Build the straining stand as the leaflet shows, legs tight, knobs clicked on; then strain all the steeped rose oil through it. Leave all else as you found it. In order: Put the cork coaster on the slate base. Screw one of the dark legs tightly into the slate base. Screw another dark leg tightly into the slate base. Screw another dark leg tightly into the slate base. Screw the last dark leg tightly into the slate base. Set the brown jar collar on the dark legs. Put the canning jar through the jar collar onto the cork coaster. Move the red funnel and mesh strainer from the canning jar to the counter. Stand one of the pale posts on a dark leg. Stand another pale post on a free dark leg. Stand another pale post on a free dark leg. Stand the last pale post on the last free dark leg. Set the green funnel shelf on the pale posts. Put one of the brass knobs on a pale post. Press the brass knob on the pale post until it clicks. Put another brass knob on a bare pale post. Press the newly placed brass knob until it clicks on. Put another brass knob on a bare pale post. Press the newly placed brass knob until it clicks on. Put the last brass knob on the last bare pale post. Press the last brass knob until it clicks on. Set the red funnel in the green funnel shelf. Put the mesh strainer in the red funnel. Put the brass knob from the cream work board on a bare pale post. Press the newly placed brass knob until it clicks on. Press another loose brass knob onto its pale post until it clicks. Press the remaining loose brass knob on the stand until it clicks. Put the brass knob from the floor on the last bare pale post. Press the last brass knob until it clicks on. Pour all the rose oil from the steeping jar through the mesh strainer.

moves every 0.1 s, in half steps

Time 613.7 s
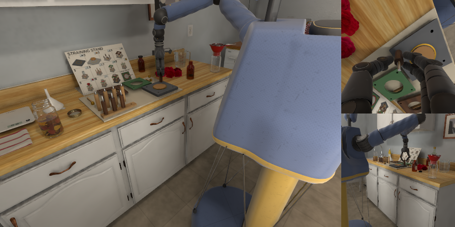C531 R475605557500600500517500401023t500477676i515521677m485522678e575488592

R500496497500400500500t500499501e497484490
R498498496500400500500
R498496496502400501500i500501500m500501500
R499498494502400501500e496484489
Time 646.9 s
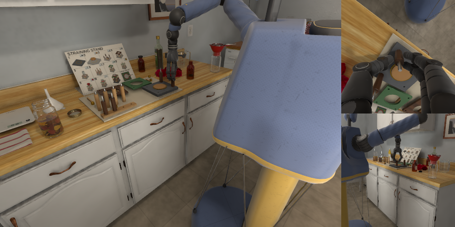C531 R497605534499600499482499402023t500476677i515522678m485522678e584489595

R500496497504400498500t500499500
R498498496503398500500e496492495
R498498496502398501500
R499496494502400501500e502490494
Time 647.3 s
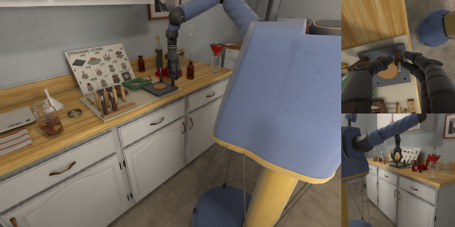C531 R496605534500600500552500414025t500476677i515523678m485523678e582487593

R499496494502400501500
R499496494503398500500
R499498494503398500500e500494497
R499498494500398500500
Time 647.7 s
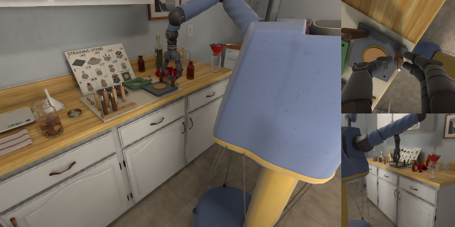C531 R496605533499600501596501471025t500476677i515523678m485523678e582485592

R501496496500398500500e505492496
R502496497500398500500
R501498496503398500500e501492496
R501498496503398500500
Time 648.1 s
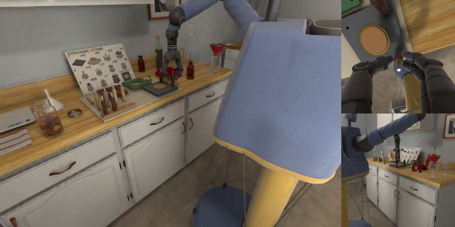C531 R496605533499600501590500543025t500476677i515523678m485523678e582483591

R499498494500398500500e502494497
R502496494500398500500
R504496495500400500500e505492496
R504498495501400498500
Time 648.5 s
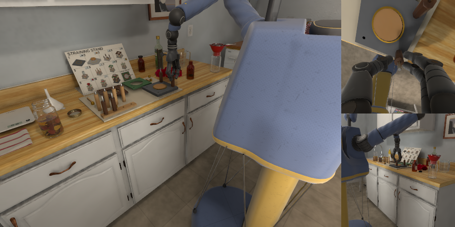C531 R497605533499600501539500592025t500476677i515523678m485523678e582480589

R502498497501398498500
R501498498500416500500e506498499
R501498498500454500500
hold
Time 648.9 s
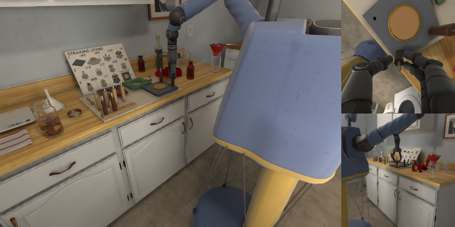C531 R497605533500600501492499600025t500476677i515523678m485523678e582479588

hold
hold
Rt500505500i500495500m500496500
R501496496500502500500
R501496496500504500500t500505500
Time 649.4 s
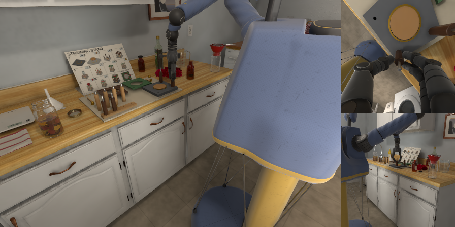C531 R497605533500600501493499600018t500479677i515519678m485520678e582479588

R500498497502506501500t500505500i500495500m500496500
R501498498502506501500t500500499i500499500m500496500
R501498498500506500500
R500498497500514500500t500511496i500492497m500493498
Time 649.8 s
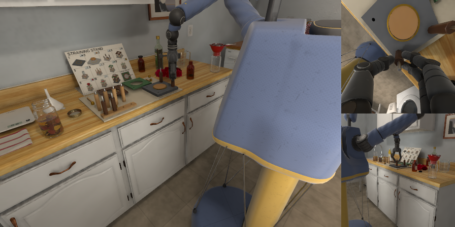C531 R497605533500600501498499600016t500479676i515518678m485518678e582479588

R500498497500528500500t500523490i500483493m500486494
R500496497500556500500t500532485i500477490m500479491
R498496499499582502500t500530485m500479490e505510506
R498496499499596502500i500478490
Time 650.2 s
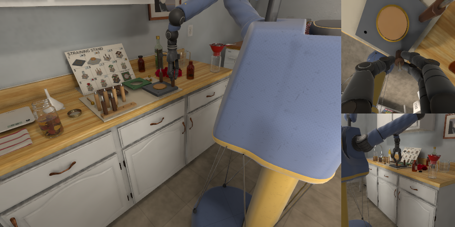C531 R496606533499600501541500591011t500482676i515516678m485516677e582480589

R498496499500600500500
R500496500500602500500m500480491e501514508
R500496500500602500500
R500496500500600500500e504512508
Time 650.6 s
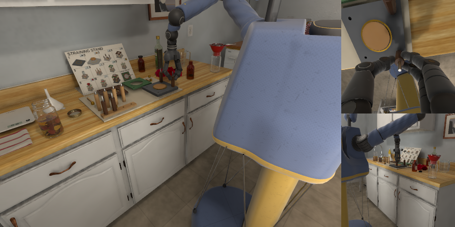C531 R496606533500600501591500541011t500482676i515516677m485516677e582482590

R500496500500600500500
R503496500499600502500e507512508
R503496500499600502500
R503494500500600500500
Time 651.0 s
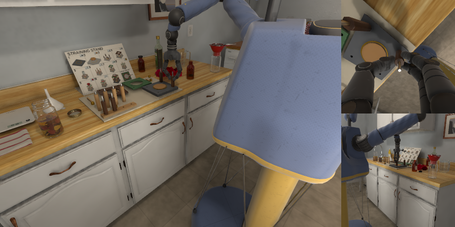C531 R496606533499600500598501479011t500482676i515516677m485516677e582484592

R503494500500600500500e502512507
R504496498500600500500
R504494498500600500500e507510508
R504494498500600500500
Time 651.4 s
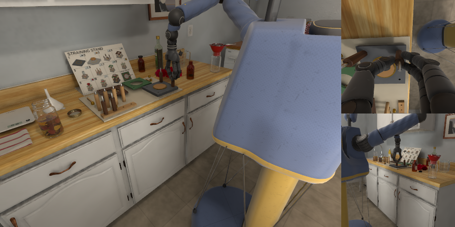C531 R496606534500600501552501415011t500483676i515516677m485516677e582486593

R504494498500600500500e505510506
R504494495500598503500
R504494495502600501500e505508506
R504494495500600500500
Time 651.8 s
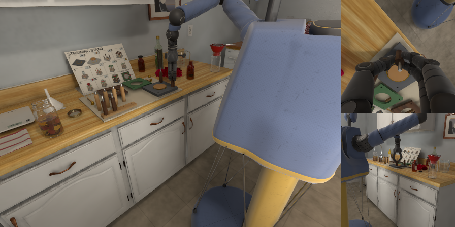C531 R497606534499600501483501401011t500483676i515516677m485516677e583488594

R504494495500600500500e505508506
R504494495499598502500
R502494494499598502500e505510506
R502494494500600500500
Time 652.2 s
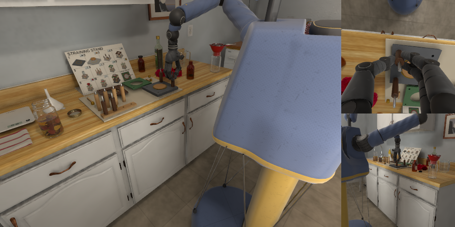C531 R497606534499600501423500436011t500483676i515516677m485516677e583490595

R501494496500600500500e501510506
R499494494500598500500
R501494496500572500500
hold
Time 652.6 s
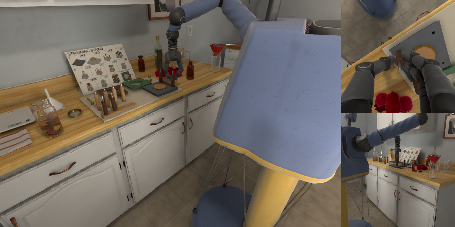C531 R498606533500600501401500490011t500483676i515516677m485516677e582492595

hold
R500494497502500501500
hold
hold
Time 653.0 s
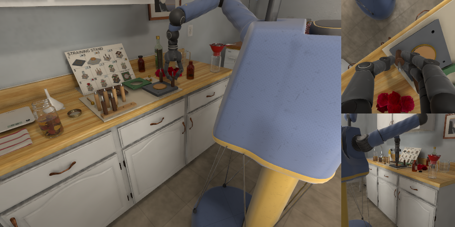C531 R498606533499600501400500490011t500483676i515516677m485516677e582492596

Rt500526488i500480492m500481492e508488496
R500494497500496500500t500512496i500491497m500491497e509478492
R500494497500490500500t500499500i500501500m500501500e508472486
R500494497500478500500t500498500i500502500m500502500e507478490
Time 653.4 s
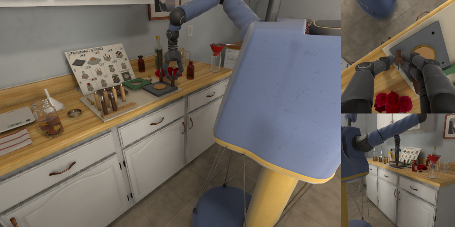C531 R497606533500600501401500485014t500481677i515517678m485517678e583487594

R500496497500448500500t500498500i500503500m500503500
R500496500500418500500t500497499i500503499m500504499e506496499
R500498500501404498500m500503500
R498498499503400500500i500502500m500502500e502494497
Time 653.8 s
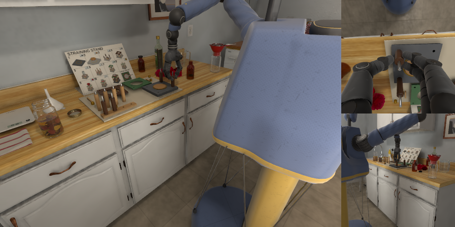C531 R497605534500600501425500434021t500477676i515520677m485521677e583485592

R500498497502400501500i500502500
R500496497500400500500m500501500e506494499
R501498498501402498500t500499501i500502501
R498498499501404498500e499508504
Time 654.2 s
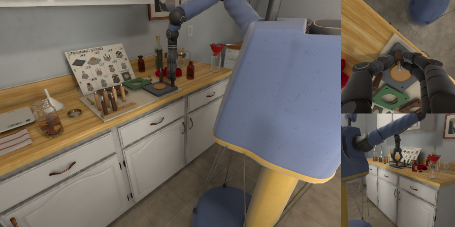C531 R497605534500600501487501401023t500477676i515522678m485522677e583483591

R498498496500404500500m500501501
R498498496500404500500t500499500
R500498497502402501500e501496498
R498498496503402500500
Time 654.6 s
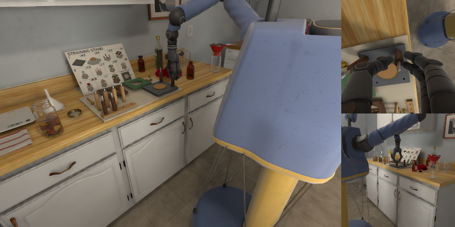C531 R496605534499600501554501416025t500475677i515523678m485523678e583484592

R499496494503400500500e501492496
R499496494500400500500
R501496496500400500500e504494498
R500496497500402500500
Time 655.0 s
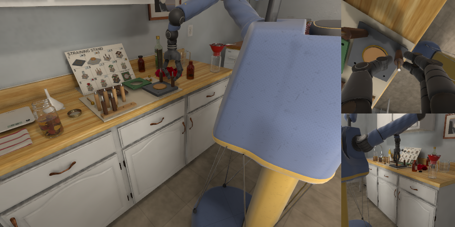C531 R496605533499600500593501464025t500475677i515523678m485523678e582482590

R499496494503402500500e499490494
R500498493503402500500
R500498493500400500500e504492495
R501498496500400500500
